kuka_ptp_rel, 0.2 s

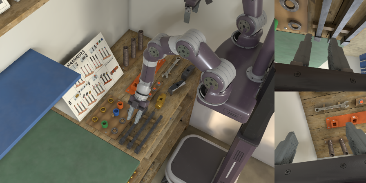R joints 16 18 11 119 0 32 -16, 379 -280 392, 0 0 -100, 0 100 0, 94. L joints -7 61 51 62 -74 37 169, 394 276 92, -1 58 -82, -100 1 1, 34. Torso joints 890. Base. Camera -85 1026 1452, 32 -53 -79, -85 -53 1

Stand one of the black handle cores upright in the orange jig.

R: PTP_REL {A1 -0.03, A2 -0.14, A3 -0.08, A4 0.03, A5 -0.02, A6 0.19, A7 0.05}
L: PTP_REL {A1 0.16, A2 -1.00, A3 2.58, A4 -2.43, A5 0.87, A6 0.21, A7 -1.09}
SET_torso({t1 -1.1})
